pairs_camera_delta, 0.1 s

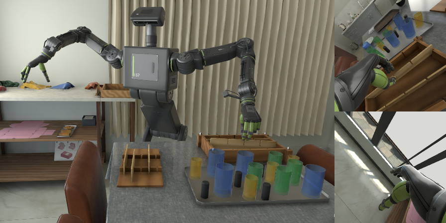R -710 -168 1465, -4 97 23, -87 8 -49, 96, tips 15 -12 123, 21 106 124, 4 106 125, -13 107 122, -28 104 102. L 341 109 1191, -8 98 20, -3 -21 98, 17, tips 15 -30 124, 24 -63 125, 6 -63 125, -10 -40 66, -22 -39 60. Base. Camera 1219, 4 -97 -24

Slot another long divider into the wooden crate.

R: position x=+0 y=+0 z=+0 rotation rx=+0.1 ry=+0.0 rz=-0.1 thumb thumb_x=+0 thumb_y=+0 thumb_z=+0 | L: position x=+0 y=-2 z=+0 rotation rx=+0.0 ry=+0.0 rz=+0.1 grip=+1 thumb thumb_x=+0 thumb_y=+0 thumb_z=+0 index index_x=+0 index_y=+0 index_z=+0 middle middle_x=+0 middle_y=+0 middle_z=+0 ring ring_x=+0 ring_y=+0 ring_z=+0 little little_x=+0 little_y=+0 little_z=+0 | base forward=+0 left=+0 turn_left=+0.0
